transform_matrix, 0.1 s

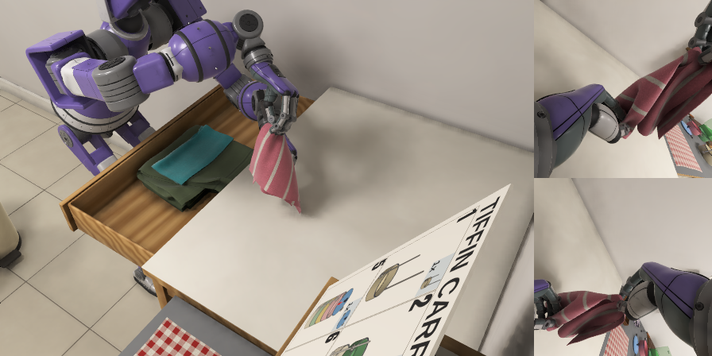R 640 -98 1077, 14 -54 -83, 99 7 11, 0, tips 17 46 121, 21 60 125, 3 59 124, -13 55 122. L 610 -89 916, 9 -94 -32, -97 -16 20, 0, tips 16 -43 122, 21 -57 125, 4 -56 124, -13 -53 122. Base. Camera 1134 -821 1744, -43 59 -68, 83 56 -3
right matrix: 0.001 0.991 0.136 0.640 0.841 0.073 -0.536 -0.098 -0.541 0.114 -0.833 1.077; gripper: 0.000; thumb: 0.017 0.046 0.121; index: 0.021 0.060 0.125; middle: 0.003 0.059 0.124; ring: -0.013 0.055 0.122
left matrix: 0.240 -0.967 0.085 0.610 -0.297 -0.157 -0.942 -0.089 0.924 0.200 -0.324 0.916; gripper: 0.000; thumb: 0.016 -0.043 0.122; index: 0.021 -0.057 0.125; middle: 0.004 -0.056 0.124; ring: -0.013 -0.053 0.122
base: 0.000 0.000 0.000

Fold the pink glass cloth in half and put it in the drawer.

right matrix: -0.002 0.989 0.148 0.640 0.836 0.083 -0.542 -0.099 -0.549 0.122 -0.827 1.082; thumb: 0.019 0.065 0.111; index: 0.020 0.044 0.118; middle: 0.004 0.052 0.121; ring: -0.013 0.056 0.122
left matrix: 0.232 -0.969 0.088 0.612 -0.337 -0.165 -0.927 -0.073 0.913 0.185 -0.365 0.921; thumb: 0.017 -0.052 0.119; index: 0.021 -0.051 0.123; middle: 0.004 -0.054 0.123
